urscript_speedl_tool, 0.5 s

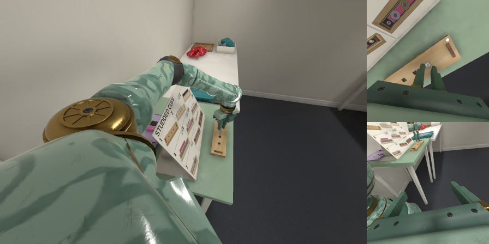R 288 501 -164, -4 42 91, 100 -3 6, 110. L 206 523 490, 0 100 0, 90 0 45, 16. Base. Head 60 45. Camera 571, 0 70 71, 100 0 0

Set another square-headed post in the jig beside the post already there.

speedl(in_tool([0.000, 0.000, 0.000, 0.00, 0.00, 0.00]), a=5) # right
rq_move(0) # right
speedl(in_tool([0.036, 0.055, -0.028, -0.18, 0.19, 0.32]), a=5) # left
rq_move(203) # left
set_base([0.000, 0.000, 0.000])
set_head([0.00, 0.00])
